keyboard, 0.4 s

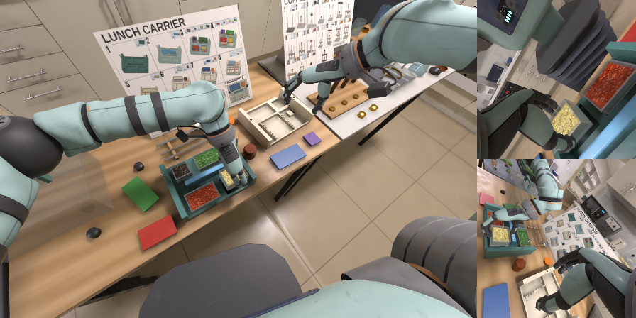R 171 295 330, 0 100 0, -90 0 44, 56, tips 12 5 105, 18 73 106, 3 73 105. L 14 436 207, 13 99 12, -53 -3 85, 47, tips 13 -8 105, 18 -68 105, 4 -68 105. Base. Camera 507, 5 86 50, 100 -6 0

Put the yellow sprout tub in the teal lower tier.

R> x1 L> d1 f2 x15
